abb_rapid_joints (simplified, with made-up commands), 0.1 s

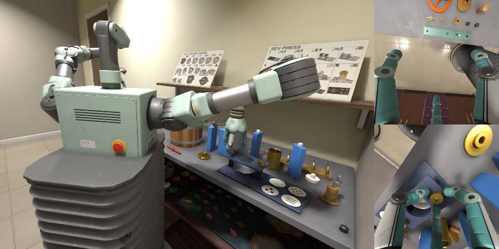R joints 47 123 -52 141 -102 86 -159, 183 -459 896, 0 0 -100, 92 -40 0, 35, tips 0 -25 147, 23 13 147, -22 13 147. L joints 128 32 -116 63 -105 126 -109, 559 292 1095, 0 0 -100, 0 -100 0, 142, tips 0 82 147, 71 -41 147, -71 -41 147. Torso joints 248. Base. Camera -539 -323 1213, 95 10 -28, 11 -99 4
T_ROB_R: MoveAbsJ [46.6,122.9,-52.3,140.7,-101.6,86.4,-158.6], v10, fine, tool0;
T_ROB_R: g_MoveTo 35.3;
T_ROB_R: Set_thumb [0.0,-25.3,146.6];
T_ROB_R: Set_index [22.5,12.5,147.0];
T_ROB_R: Set_middle [-22.3,13.0,146.9];
T_ROB_L: MoveAbsJ [128.3,32.0,-116.2,62.6,-104.8,126.5,-108.7], v10, fine, tool0;
T_ROB_L: g_MoveTo 142.1;
T_ROB_L: Set_thumb [0.0,82.0,146.6];
T_ROB_L: Set_index [71.1,-41.1,146.5];
T_ROB_L: Set_middle [-71.1,-41.0,146.5];
Set_torso [248.3];
Set_base [0.0,0.0,0.0];

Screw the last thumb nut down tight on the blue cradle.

T_ROB_R: MoveAbsJ [47.1,122.8,-52.6,140.5,-101.7,86.7,-161.1], v20, fine, tool0;
T_ROB_R: g_MoveTo 35.2;
T_ROB_R: Set_thumb [0.0,-24.6,146.6];
T_ROB_R: Set_index [22.1,12.0,147.0];
T_ROB_R: Set_middle [-22.4,13.1,146.9];
Set_base [0.1,0.0,0.0];
